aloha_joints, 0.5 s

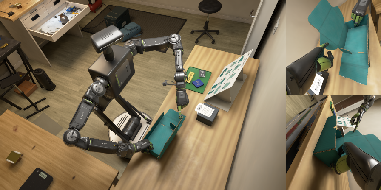R joints 48 83 -78 106 -36 20 65, 444 -311 892, 54 8 -84, 21 95 23, 2, tips 10 30 123, 24 46 124, 7 49 126, -10 44 55, -22 41 51. L joints 98 30 -105 95 89 -41 11, 510 11 994, 0 -2 -100, -55 84 -2, 0, tips 28 -83 87, 28 -143 97, 5 -30 77, -10 -38 58, -21 -38 54. Torso joints 450. Base. Camera 751 -705 2138, -36 49 -79, 87 47 -11
[1.705, 0.520, -1.826, 1.667, 1.557, -0.714, 0.195, 0.00, 0.028, -0.083, 0.087, 0.028, -0.143, 0.097, 0.005, -0.030, 0.077, -0.010, -0.038, 0.058, -0.021, -0.038, 0.054, 0.842, 1.442, -1.354, 1.858, -0.636, 0.355, 1.141, 0.02, 0.010, 0.030, 0.123, 0.024, 0.046, 0.124, 0.007, 0.049, 0.126, -0.010, 0.044, 0.055, -0.022, 0.041, 0.051, 0.450, 0.000, 0.000, 0.000]

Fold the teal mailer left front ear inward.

[1.661, 0.453, -1.785, 1.499, 1.639, -0.737, 0.058, 0.00, 0.028, -0.083, 0.088, 0.021, -0.146, 0.093, 0.005, -0.035, 0.069, -0.010, -0.038, 0.058, -0.020, -0.038, 0.054, 0.825, 1.421, -1.358, 1.825, -0.618, 0.372, 1.111, 0.00, 0.018, 0.063, 0.108, 0.017, 0.029, 0.115, 0.003, 0.028, 0.113, -0.010, 0.043, 0.056, -0.021, 0.041, 0.050, 0.450, 0.000, 0.000, 0.000]
